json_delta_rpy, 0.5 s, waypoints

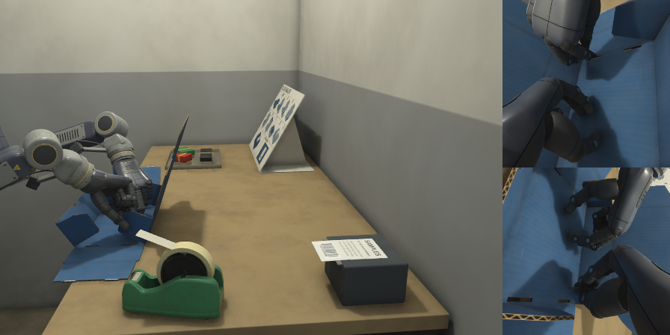R 568 -94 45, 44 -21 -87, 45 89 0, 0, tips 10 40 123, 24 49 125, 6 52 124, -10 42 56, -22 42 51. L 556 25 16, 1 -1 -100, -53 85 -1, 32, tips 16 -24 123, 24 -69 124, 6 -73 124, -10 -41 64, -21 -39 58. Base. Camera 768 -1007 422, 8 96 -27, 100 -9 -1

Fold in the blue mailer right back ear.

{"right": {"position": {"x": -5.1, "y": 6.6, "z": -11.8}, "rotation": {"roll": 0.1, "pitch": 0.9, "yaw": -4.8}, "thumb": {"thumb_x": 12.8, "thumb_y": 41.1, "thumb_z": -25.0}, "index": {"index_x": -7.8, "index_y": -22.8, "index_z": -12.6}, "middle": {"middle_x": -1.8, "middle_y": -16.0, "middle_z": -8.5}, "ring": {"ring_x": -0.5, "ring_y": -0.5, "ring_z": 0.6}, "little": {"little_x": 0.5, "little_y": -0.4, "little_z": 0.2}}, "left": {"position": {"x": -2.7, "y": 2.3, "z": -19.3}, "rotation": {"roll": 0.5, "pitch": 0.7, "yaw": 0.0}, "grip": 0.39, "thumb": {"thumb_x": -0.2, "thumb_y": 3.4, "thumb_z": 1.3}, "index": {"index_x": -0.1, "index_y": -4.4, "index_z": 1.2}, "middle": {"middle_x": 0.0, "middle_y": -0.7, "middle_z": 0.3}, "ring": {"ring_x": -0.1, "ring_y": -0.1, "ring_z": 0.1}, "little": {"little_x": 0.4, "little_y": 0.1, "little_z": -0.1}}, "base": {"forward": 0.1, "left": 0.0, "turn_left": 0.0}}
